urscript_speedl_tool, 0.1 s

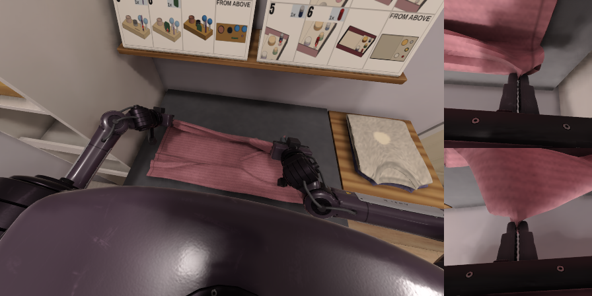R 231 500 296, 16 58 80, -98 0 20, 3. L -243 575 460, 13 77 63, -98 0 20, 2. Base. Head 11 62. Camera 660, 0 88 47, 100 0 0

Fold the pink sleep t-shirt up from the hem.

speedl(in_tool([0.107, -0.001, -0.009, 0.01, 0.09, 0.00]), a=5) # right
rq_move(255) # right
speedl(in_tool([0.042, -0.002, -0.003, 0.00, 0.00, 0.00]), a=5) # left
rq_move(253) # left
set_base([0.000, 0.000, 0.00])
set_head([0.00, 0.00])
